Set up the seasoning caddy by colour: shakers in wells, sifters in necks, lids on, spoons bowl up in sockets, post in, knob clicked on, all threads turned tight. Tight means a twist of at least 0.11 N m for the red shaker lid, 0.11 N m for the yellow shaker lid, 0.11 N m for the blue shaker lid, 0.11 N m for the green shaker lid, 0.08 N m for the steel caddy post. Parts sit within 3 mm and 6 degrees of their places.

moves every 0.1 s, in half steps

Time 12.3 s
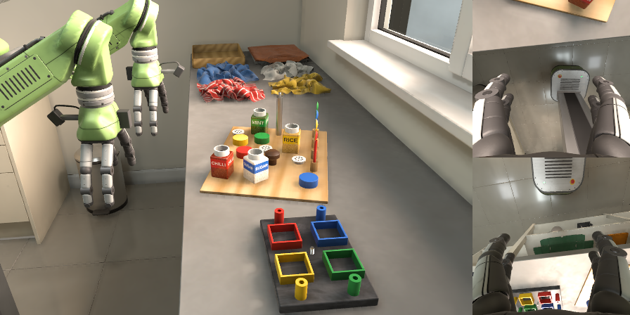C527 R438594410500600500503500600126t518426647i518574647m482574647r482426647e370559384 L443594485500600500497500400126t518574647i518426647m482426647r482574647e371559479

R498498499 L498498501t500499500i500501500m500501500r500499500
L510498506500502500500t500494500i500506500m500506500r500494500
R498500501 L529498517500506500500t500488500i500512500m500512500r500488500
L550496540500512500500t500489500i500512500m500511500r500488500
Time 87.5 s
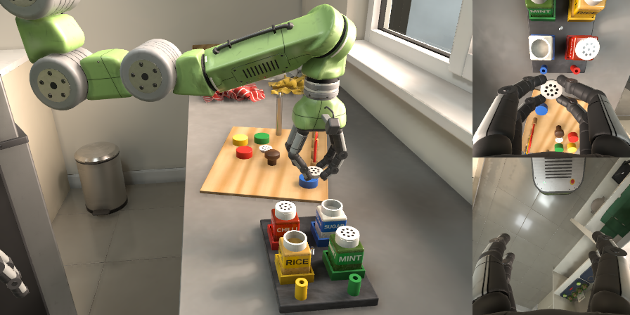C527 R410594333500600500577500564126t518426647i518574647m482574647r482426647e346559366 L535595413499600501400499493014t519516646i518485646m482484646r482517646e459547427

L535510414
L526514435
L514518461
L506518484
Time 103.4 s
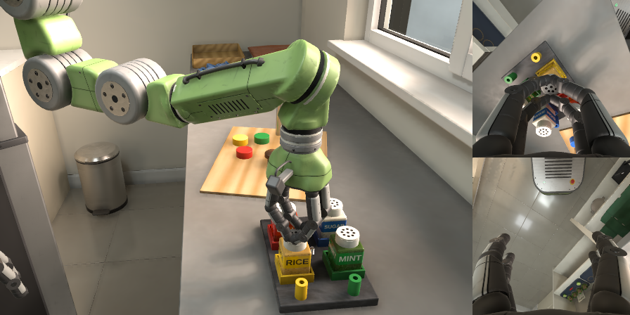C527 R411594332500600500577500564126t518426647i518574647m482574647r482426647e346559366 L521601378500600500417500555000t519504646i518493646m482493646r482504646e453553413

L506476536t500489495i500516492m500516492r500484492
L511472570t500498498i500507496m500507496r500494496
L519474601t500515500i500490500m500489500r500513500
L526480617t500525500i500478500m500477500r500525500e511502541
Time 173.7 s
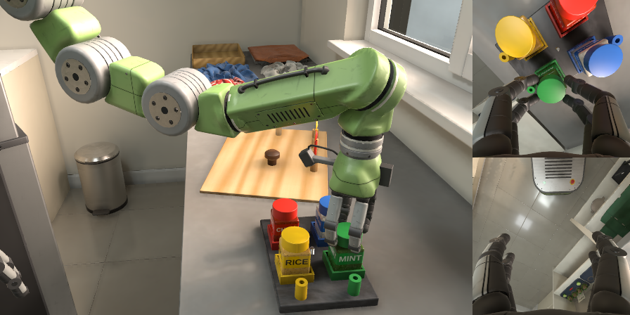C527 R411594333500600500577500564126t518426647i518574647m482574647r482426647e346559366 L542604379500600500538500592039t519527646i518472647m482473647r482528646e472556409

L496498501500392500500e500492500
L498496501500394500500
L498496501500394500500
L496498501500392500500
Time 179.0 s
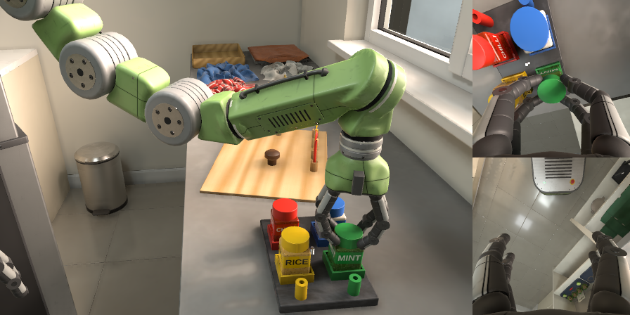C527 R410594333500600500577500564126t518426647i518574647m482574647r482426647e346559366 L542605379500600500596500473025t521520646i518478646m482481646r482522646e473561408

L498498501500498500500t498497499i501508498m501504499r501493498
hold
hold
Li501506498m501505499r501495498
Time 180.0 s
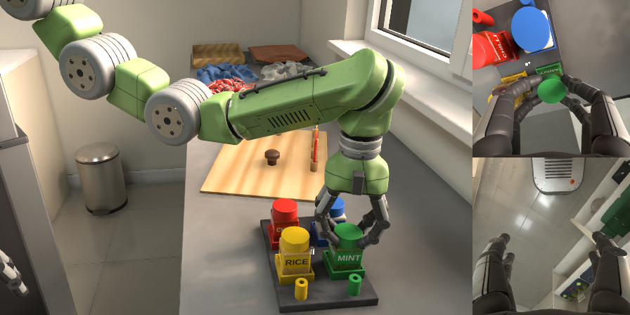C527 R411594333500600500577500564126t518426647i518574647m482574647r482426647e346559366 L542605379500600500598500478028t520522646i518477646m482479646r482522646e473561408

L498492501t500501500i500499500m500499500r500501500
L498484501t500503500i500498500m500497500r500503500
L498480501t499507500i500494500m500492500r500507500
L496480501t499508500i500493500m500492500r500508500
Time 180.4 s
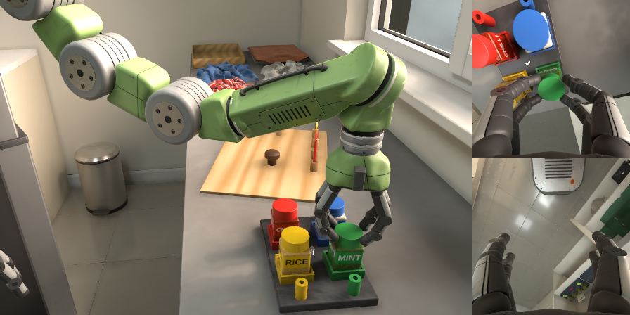C527 R411594333500600500577500564126t518426647i518574647m482574647r482426647e346559366 L542602379500600500598500478035t520526646i518474647m482475646r482525646e473560408

L496482501t499504500i500495500m500495500r500505500
L496482499t499500500i500499500m500499500r500501500
L496486501
hold
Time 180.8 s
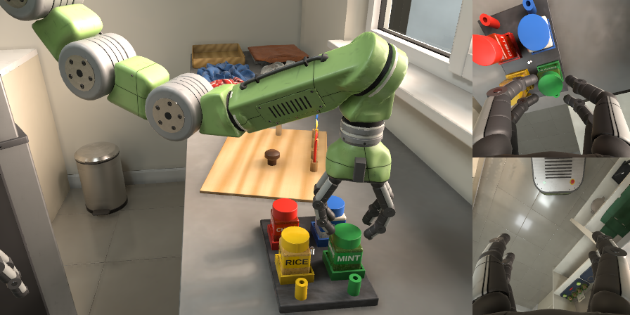C527 R410594333500600500577500564126t518426647i518574647m482574647r482426647e346559366 L542599379500600500598500478043t518529646i518470647m482471647r482530646e474558408

hold
L499492519500494500500
L499486544500482500500t500498500i500503500m500503500r500498500
L500480570500460500500t500493500i500508500m500508500r500492500
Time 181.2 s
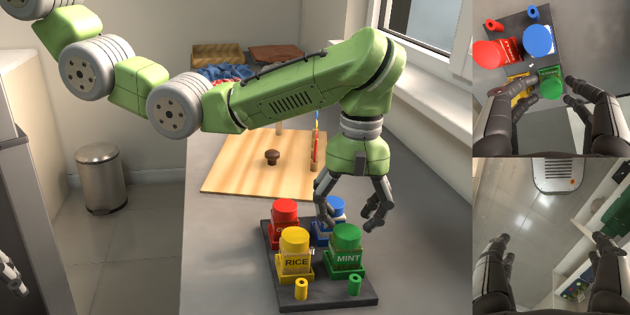C527 R411594333500600500577500564126t518426647i518574647m482574647r482426647e346559366 L542598384500600500599500484041t518528646i518471647m482471647r482529646e473558410

L503474588500438500500t500489500i500512500m500512500r500489500
L503472595502424499500t500499500i500503499m500503499r500497499
L502472593502416499500t500495499i500508498m500508498r500492498
L503474586500414500500t500497500i500503500m500503500r500497500
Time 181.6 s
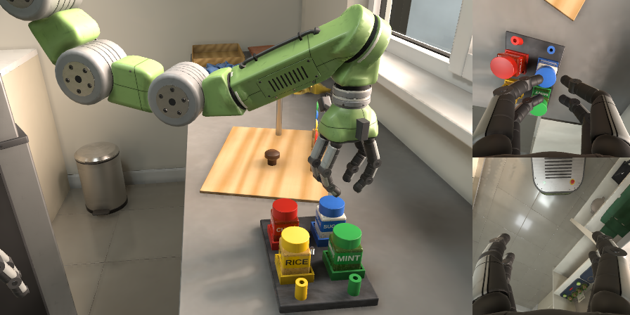C527 R410594333500600500577500564126t518426647i518574647m482574647r482426647e346559366 L544593403501600500593500537026t518522646i518480646m482480646r482521646e472555420

L501478581500416500500t500497500i500503500m500503500r500498500
L500482577501416502500t500496499i500506499m500506499r500495499
L502486576501416502500t500501501i500499501m500499501r500501501
L502488576502416499500t500498499i500504499m500503499r500497499
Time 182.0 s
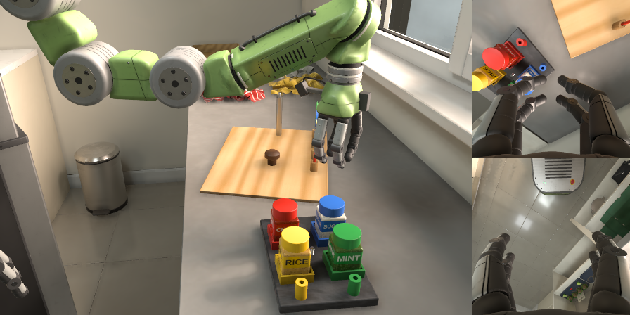C527 R410594333500600500577500564126t518426647i518574647m482574647r482426647e346559366 L545589420500600500553500585016t518517646i518485646m482485645r482516645e472550428

L502494576502416499500t500500501i500498501m500498501r500501501
L502496576500416500500t500498500i500503500m500503500r500498500
L502496576500416500500t500496499i500506498m500506498r500495499
L503496578502416499500t500500501i500498501m500499501r500500501
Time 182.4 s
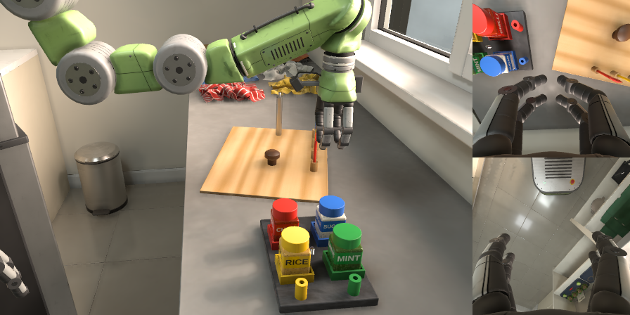C527 R410594333500600500577500564126t518426647i518574647m482574647r482426647e346559366 L546588437500600500492500600013t518516646i518487646m482487646r482515646e471546435

L501498581502416499500t500501501i500496501r500502501
L502498582500416500500
L502496584500418500500t500501500
Re502502499 L502496591502418499500m500499500e507466540
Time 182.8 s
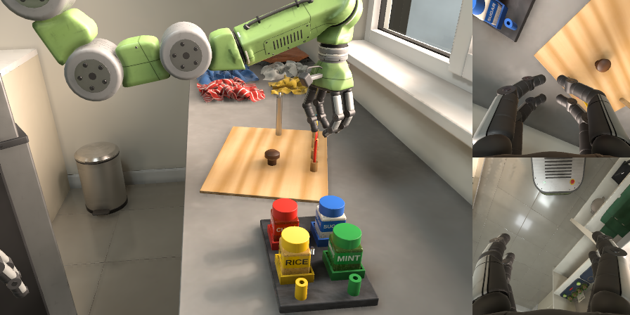C527 R410594333500600500577500564126t518426647i518574647m482574647r482426647e346559366 L547588455499600499434500575017t518517647i518483647m482484647r482517646e473541443

L503498595502420499500
L503498588501434498500
L501498572501452498500e511500534
L500496552502472499500e511506526
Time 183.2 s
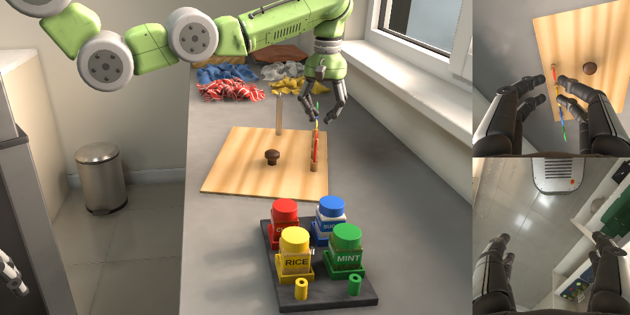C527 R411594333500600500577500564126t518426647i518574647m482574647r482426647e346560366 L548588474499600500406500535018t518517647i518483647m482483647r482517646e475537452

L498498532500490500500
L498496515
hold
L496498499
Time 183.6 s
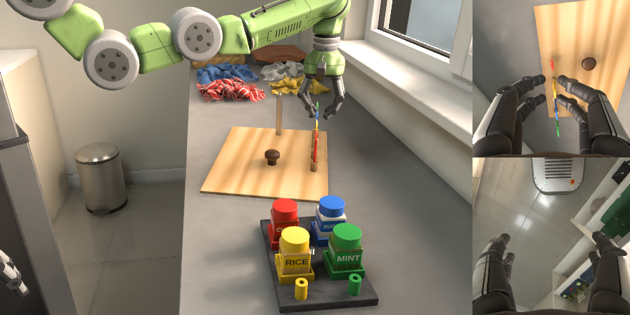C527 R410594333500600500577500564126t518426647i518574647m482574647r482426647e346560365 L548588478499600500405499530018t518517647i518483647m482483647r482517646e476537454

hold
B500501500
B496508501
B489520503
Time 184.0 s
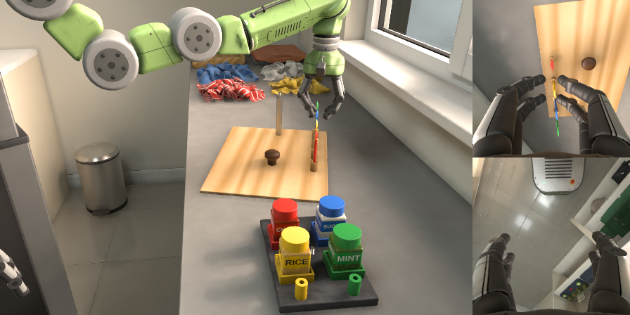C527 R411594333500600500577500564126t518426647i518574647m482574647r482426647e347560367 L548588478499600500405499530018t518517647i518483647m482483647r482517646e476537455

B484531505
B482535506
B484531505
B491519503
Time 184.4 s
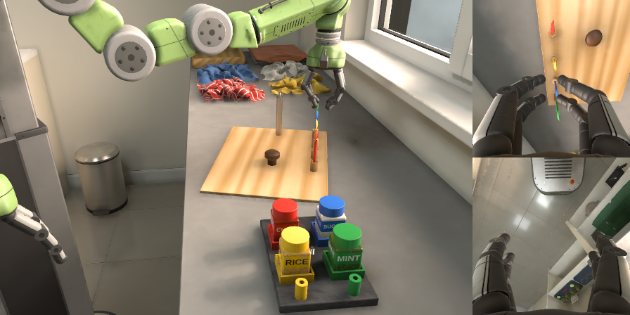C527 R419594350500600499576501565126t518426647i518574647m482574647r482426647e353559381 L553589498499600499404500529018t518517647i518483647m482483647r482517646e481537471

hold
hold
hold
hold
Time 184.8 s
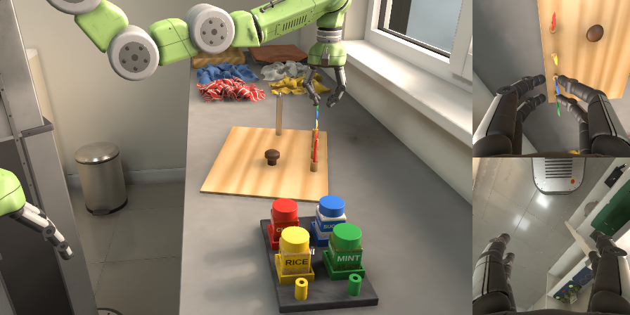C527 R418594349500600500576500565126t518426647i518574647m482574647r482426647e354560382 L553587496500600500404500529018t518517647i518483647m482483647r482517646e481537472

hold
hold
hold
hold
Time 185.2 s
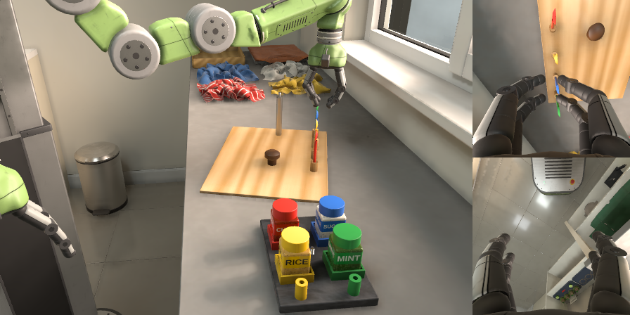C527 R420594351500600500576501565126t518426647i518574647m482574647r482426647e355559382 L554589499499600499404499529018t518517647i518483647m482483647r482517646e482537473

hold
hold
L498498521
R499498504 L503500555
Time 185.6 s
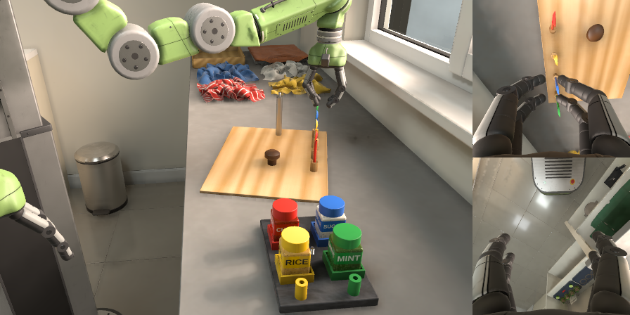C527 R419594349500600500576500565126t518426647i518574647m482574647r482426647e354560382 L554588499499600500404499529018t518517647i518483647m482483647r482517646e482537473

L507502585499502498500
L509502603
L506502598
L503500580
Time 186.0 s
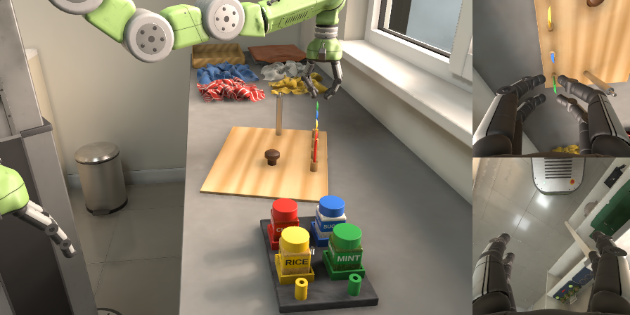C527 R419594351500600500576500565126t518426647i518574647m482574647r482426647e355559382 L556589519499600499405500530018t518517647i518483647m482483647r482517646e487532484

L503504555
L501506533
L500504515
L497500505502502499500
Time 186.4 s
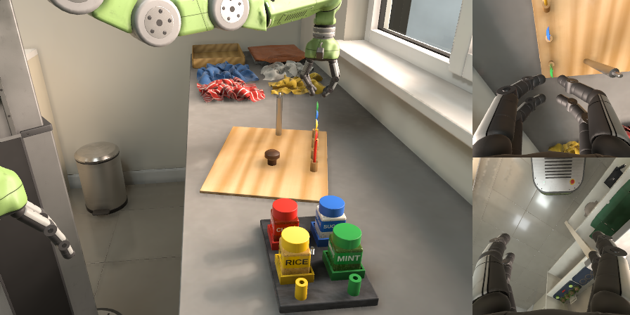C527 R419594350500600500576500565126t518426647i518574647m482574647r482426647e355560382 L557591527500600499405500530018t518517647i518483647m482483647r482517646e489528490

hold
hold
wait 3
L496496499
hold
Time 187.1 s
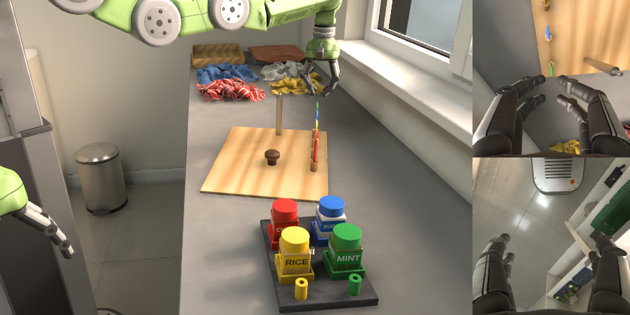C527 R419594350500600500576500565126t518426647i518574647m482574647r482426647e355559382 L557591527500600500405500531018t518517647i518483647m482483647r482517646e489528489

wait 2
L496516499
L496534499499498498500
L496540499
L496536501t500497500i500503500m500503500r500497500
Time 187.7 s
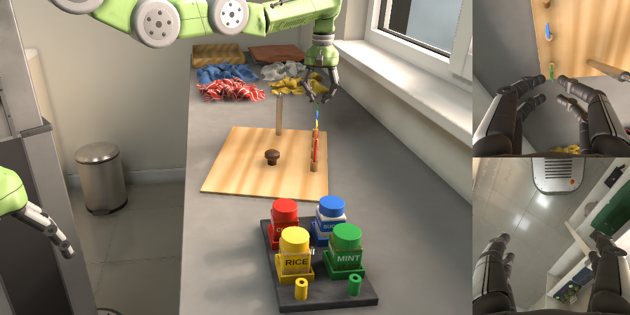C527 R419594350500600500576500565126t518426647i518574647m482574647r482426647e355559382 L557597527500600500405500530018t518517647i518483647m482483647r482517646e489531489

L496530501t500495500i500505500m500505500r500495500
L496518499t500495500i500505500m500505500
L496506499t500495500i500505500m500506500r500495500
L496500499t500495500i500505500m500506500r500495500
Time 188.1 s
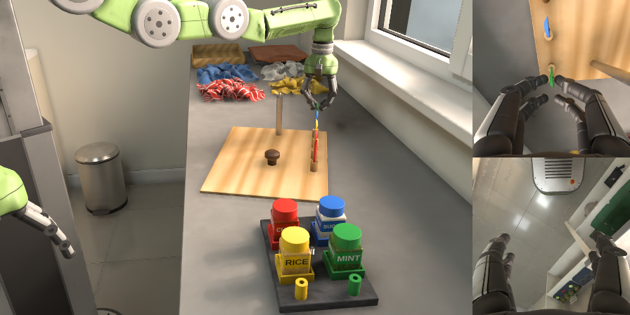C527 R419594350500600500576500565126t518426647i518574647m482574647r482426647e355559382 L557601527500600500405500530007t518511647i518488647m482489647r482512647e489534489

Lt500495500i500505500m500506500r500495500
Lt500495500i500506500m500506500r500495500
Lt500500499i500501500r500495500
Lt500490495i500516493m500514493r500487494
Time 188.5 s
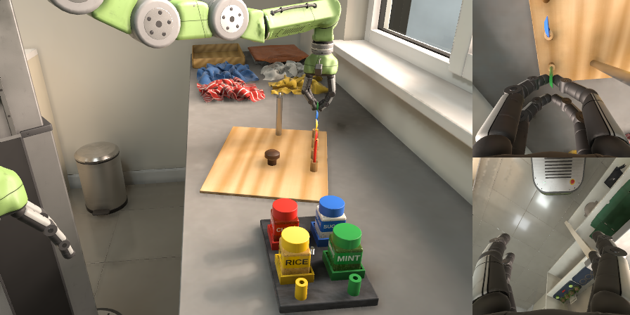C527 R419594350500600500576500565126t518426647i518574647m482574647r482426647e355559382 L557601527500600500405500530002t518509647i518490648m482494648r482508647e489533490

Lt500480489i500529483m500527483r500474484
Lt500473483i500537474m500535473r500465474
Lt500474484m500534475r500466476
Lt500474484i500537475m500534475
